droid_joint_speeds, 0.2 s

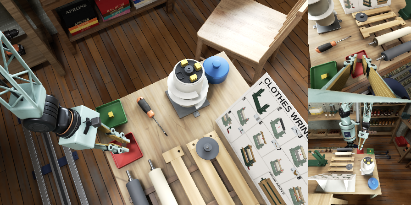R joints -44 45 140 -114 32 9, 531 259 85, 43 -25 -87, -49 -87 0, 20. Torso joints 152. Camera 599 -61 1034, 10 40 -91, 90 -42 -8

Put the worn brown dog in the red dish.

[-0.01, 0.15, 0.00, -0.21, 0.06, 0.26, 1.00, 0.000]
